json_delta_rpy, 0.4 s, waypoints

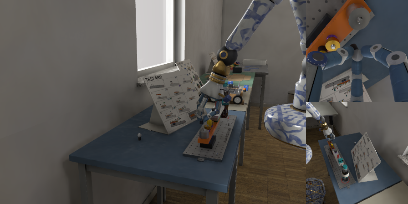R 457 151 146, 32 7 -94, 90 28 33, 14, tips 0 -14 146, 13 8 147, -13 7 146. Base. Camera 254 1120 445, 38 -89 -24, -92 -39 -2

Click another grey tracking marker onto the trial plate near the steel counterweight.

{"arm": {"position": {"x": -63.3, "y": 37.7, "z": -35.4}, "rotation": {"roll": 1.4, "pitch": -1.8, "yaw": -11.8}, "grip": 0.00, "thumb": {"thumb_x": 0.0, "thumb_y": 4.8, "thumb_z": -2.0}, "index": {"index_x": -6.6, "index_y": -4.5, "index_z": -3.2}, "middle": {"middle_x": 6.4, "middle_y": -4.3, "middle_z": -3.0}}, "base": {"forward": 0.1, "left": -0.1, "turn_left": 0.0}}
